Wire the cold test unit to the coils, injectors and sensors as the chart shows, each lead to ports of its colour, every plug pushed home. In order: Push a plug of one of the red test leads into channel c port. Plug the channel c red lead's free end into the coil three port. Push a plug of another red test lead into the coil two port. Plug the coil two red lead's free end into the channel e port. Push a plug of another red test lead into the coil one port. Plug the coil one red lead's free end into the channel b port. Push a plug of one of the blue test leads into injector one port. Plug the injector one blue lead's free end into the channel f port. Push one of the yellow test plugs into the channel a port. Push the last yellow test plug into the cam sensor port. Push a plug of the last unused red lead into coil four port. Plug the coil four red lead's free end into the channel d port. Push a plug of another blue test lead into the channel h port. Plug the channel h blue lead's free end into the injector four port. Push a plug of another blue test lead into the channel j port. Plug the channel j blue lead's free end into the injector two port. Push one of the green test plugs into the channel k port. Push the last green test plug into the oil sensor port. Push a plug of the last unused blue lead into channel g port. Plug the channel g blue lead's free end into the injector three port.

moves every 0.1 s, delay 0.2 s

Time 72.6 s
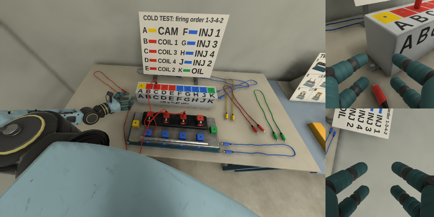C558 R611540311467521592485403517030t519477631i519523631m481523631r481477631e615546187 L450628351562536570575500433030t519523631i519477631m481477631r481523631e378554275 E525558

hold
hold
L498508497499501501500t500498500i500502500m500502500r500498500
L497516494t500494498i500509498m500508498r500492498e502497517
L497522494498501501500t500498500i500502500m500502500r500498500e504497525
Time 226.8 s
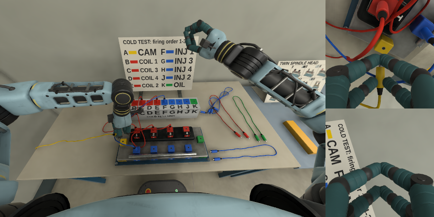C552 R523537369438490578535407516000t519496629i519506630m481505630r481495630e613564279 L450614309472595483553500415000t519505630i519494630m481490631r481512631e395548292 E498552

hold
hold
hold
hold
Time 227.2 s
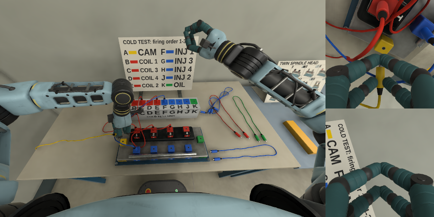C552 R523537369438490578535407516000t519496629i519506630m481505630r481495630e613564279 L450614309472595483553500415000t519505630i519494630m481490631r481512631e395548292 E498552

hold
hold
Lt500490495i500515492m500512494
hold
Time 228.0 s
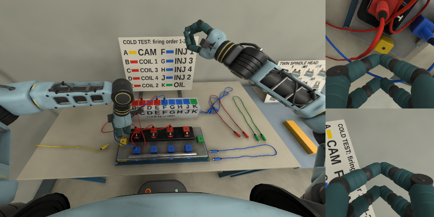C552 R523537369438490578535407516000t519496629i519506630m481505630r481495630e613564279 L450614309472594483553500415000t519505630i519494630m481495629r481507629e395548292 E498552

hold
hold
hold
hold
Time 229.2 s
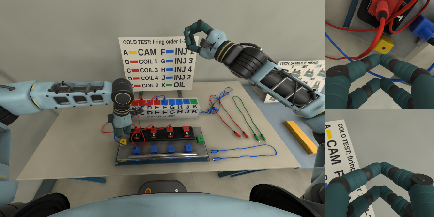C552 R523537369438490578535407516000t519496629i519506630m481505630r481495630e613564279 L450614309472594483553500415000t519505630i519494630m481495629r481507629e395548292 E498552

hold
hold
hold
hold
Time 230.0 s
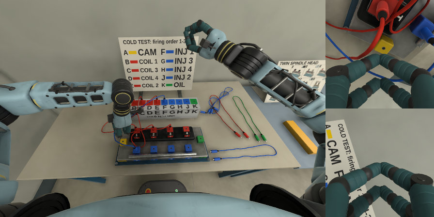C552 R523537369438490578535407516000t519496629i519506630m481505630r481495630e613564279 L450614309472594483553500415000t519505630i519494630m481495629r481507629e395548292 E498552

L499494500501500498500
L497488503503500497500
L492481510505500494500
L488477518507499491500
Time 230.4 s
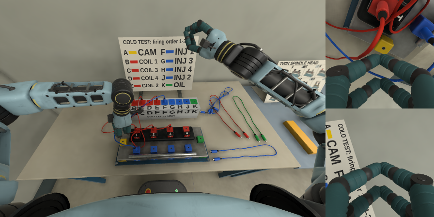C552 R523537369438490578535407516000t519496629i519506630m481505630r481495630e613564278 L450613309473595483553500415000t519505630i519494630m481495629r481507629e394547291 E498552

L483476530508499487500
L480478541510499485500
L476484550511500484500e482499479
L474491555512500484500e485502482
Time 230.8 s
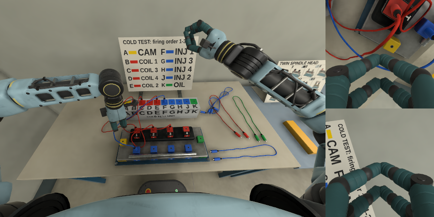C552 R523537369438490578535407515000t519496629i519506630m481505630r481495630e613564279 L447606317484598490553500415000t519505630i519494630m481495629r481507629e387546284 E498552

L472499557512500484500e488505485
L471505558512499483500
L470510557512499483500
L469514555513499483500
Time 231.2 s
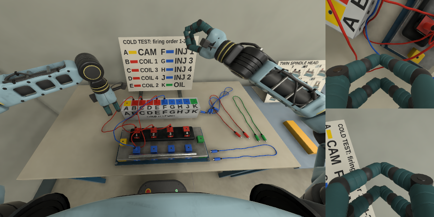C552 R523537369438490578535407516000t519496629i519506630m481505630r481495630e613564279 L439603336504600502554500416000t519505630i519494630m481495629r481507629e383546279 E498552

L468519552513499483500
L469524549513499484500
L471531543513499483500
L474539537513499483500
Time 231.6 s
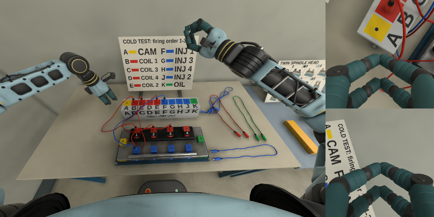C552 R523536369438490578535407516000t519496629i519506630m481505630r481495630e613564279 L429607355524596515554500416000t519505630i519494630m481495629r481507629e382552278 E498552

L475547531512499483500e505525502
L477552526512499484500
L480551521511498485500
L483547517510498487500
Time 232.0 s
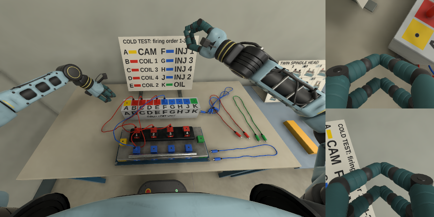C552 R523537369438490578535407516000t519496629i519506630m481505630r481495630e613564278 L421620368542587527555499416000t519505630i519494630m481495629r481507629e384560279 E498552

L487537513508499490500
L492527508506499493500
L497522504
L499520500
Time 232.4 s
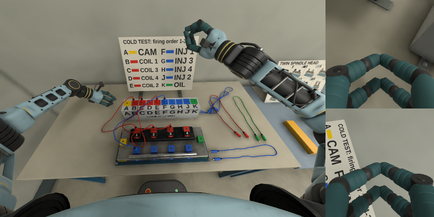C552 R523537369438490578534407516000t519496629i519506630m481505630r481495630e613564278 L415636375555576536555499417000t519505630i519494630m481495629r481507629e389570282 E498552

L500517499
L501512499
hold
L501503499
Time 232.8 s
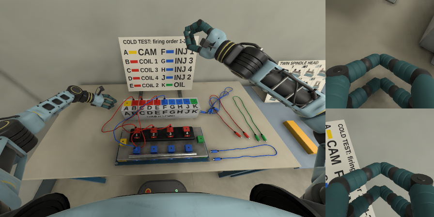C552 R523537369438490578535407516000t519496629i519506630m481505630r481495630e613564278 L415641375556574537556500417000t519505630i519494630m481495629r481507629e391574283 E498552

hold
hold
hold
hold
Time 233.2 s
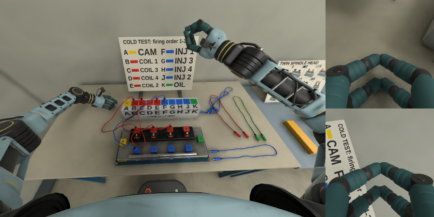C552 R523537369438490578535407516000t519496629i519506630m481505630r481495630e613564278 L415643375555574537556500417000t519505630i519494630m481495629r481507629e392574283 E498552

hold
hold
L501498498
hold
hold
L500499499
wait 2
Lm500511494
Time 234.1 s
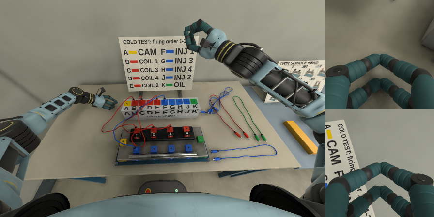C552 R523537369438490578535407516000t519496629i519506630m481505630r481495630e613564278 L415643375555574537556500417000t519505630i519494630m481495629r481507629e391574283 E498552

Lt500495497i500509495m500506497r500493497
Lt500505500i500498499m500496501r500503501
Lt500511501i500490501m500489502r500510502
Lt500511501i500489501m500489502r500510502
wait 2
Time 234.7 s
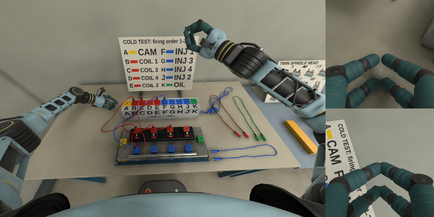C552 R523537369438490578535407516000t519496629i519506630m481505630r481495630e613564278 L415643375555574537556500417010t519514631i519488631m481487630r481513630e391574283 E498552

hold
L501499498501500499500
L500499498504500495500
L498499497507500489500
L496499497510500485500
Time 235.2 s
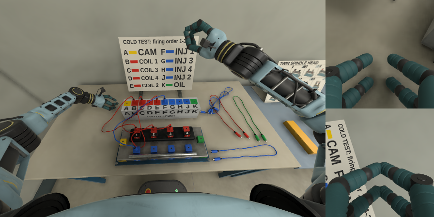C552 R523537369438490578535407516000t519496629i519506630m481505630r481495630e613564278 L415643375556574538556500417018t519517631i519483631m481483631r481517631e391575283 E498552

L496500496511500484500
L497500496512500484500
L497500497512500483500
L496501497512500483500
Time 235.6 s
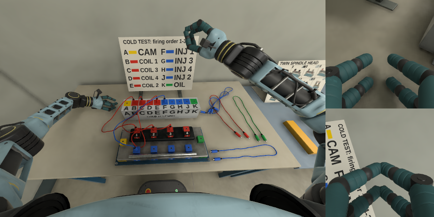C552 R523537369438490578534407516000t519496629i519506630m481505630r481495630e613564278 L414642375567560545556500417018t519517631i519483631m481483631r481517631e393580281 E498552

L497503497511499484500e543515526
L499503496508499489500
L503503495
Le512500508
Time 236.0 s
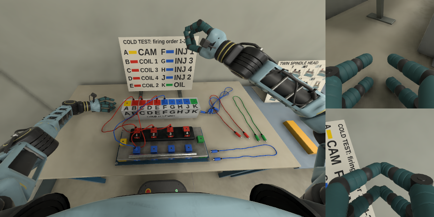C552 R523537369438490578534407516000t519496629i519506630m481505630r481495630e613564279 L413642375576539551556500417018t519517631i519483631m481483631r481517631e403586286 E498552

L502500497
hold
hold
Lr500502500
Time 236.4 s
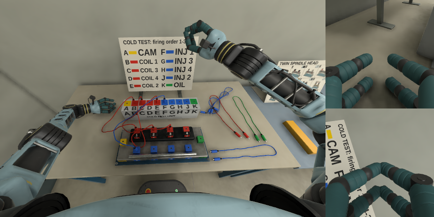C552 R523537369438490578535407515000t519496629i519506630m481505630r481495630e613564279 L413643374577535553556500417018t519517631i519483631m481483631r481516631e405586288 E498552

Lt500506500i500494500m500494500r500509500
Lm500492500r500511500
Lm500492500r500511500
Lm500493500r500508501
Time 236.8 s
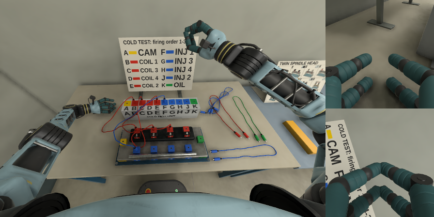C552 R523537369438490578535407515000t519496629i519506630m481505630r481495630e613564279 L413643374577536553556500417026t519522631i519479631m481480631r481520630e406586288 E498552

L500496499m500494501e489504492
L500489499e477506480
L501480499500500500500m500497501r500502501e471504474
L504473500m500502500r500497500e473499476
